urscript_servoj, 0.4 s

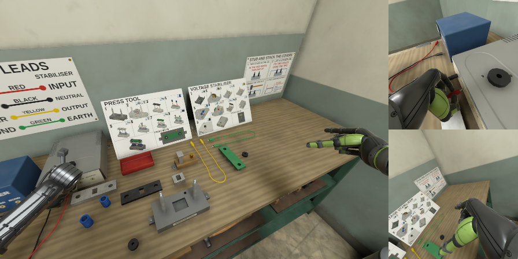R joints 58 91 -53 131 41 -48 132, 494 -330 314, 66 56 -50, 65 -76 -1, 72, tips 15 -12 123, 15 106 124, 6 43 74, -10 40 66, -21 39 60. L joints 6 56 -9 100 18 -100 138, 409 548 25, 41 12 -90, 49 -86 11, 2, tips 18 -34 107, 19 -56 108, 7 -45 63, -10 -43 56, -22 -42 51. Torso joints 468. Base. Camera 108 8 602, 80 7 -59, 9 -100 0
servoj([1.0148, 1.5934, -0.9248, 2.2839, 0.7082, -0.8363, 2.3044]) # right
rq_move(65) # right
set_thumb([0.015, -0.012, 0.123]) # right
set_index([0.015, 0.106, 0.124]) # right
set_middle([0.006, 0.043, 0.074]) # right
set_ring([-0.010, 0.040, 0.066]) # right
set_little([-0.021, 0.039, 0.060]) # right
servoj([0.1081, 0.9717, -0.1645, 1.7466, 0.3127, -1.7413, 2.4115]) # left
rq_move(250) # left
set_thumb([0.018, -0.034, 0.107]) # left
set_index([0.019, -0.056, 0.108]) # left
set_middle([0.007, -0.045, 0.063]) # left
set_ring([-0.010, -0.043, 0.056]) # left
set_little([-0.022, -0.042, 0.051]) # left
set_torso([0.468])
set_base([0.000, 0.000, 0.0000])

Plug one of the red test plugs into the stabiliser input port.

rq_move(66) # right
set_middle([0.006, 0.043, 0.075]) # right
servoj([0.1142, 0.9696, -0.1677, 1.7430, 0.3115, -1.7435, 2.4098]) # left
rq_move(255) # left
set_thumb([0.020, -0.046, 0.101]) # left
set_index([0.021, -0.044, 0.101]) # left
set_middle([0.007, -0.044, 0.063]) # left
set_ring([-0.011, -0.043, 0.056]) # left
set_little([-0.021, -0.041, 0.052]) # left
set_base([0.000, 0.000, 0.0002])
